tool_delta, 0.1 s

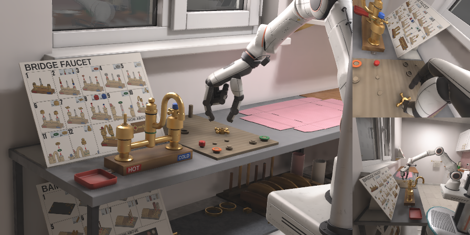R 168 488 1856, -1 100 -1, -100 0 6, 21, tips 21 37 176, 21 96 178, 9 62 96, -14 58 86, -31 56 78. Base. Camera 559, 1 26 97, 100 -4 0

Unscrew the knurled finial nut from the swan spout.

R530521466500500500501t500500500i500500500m499501506r500499507l501498504 B500500500
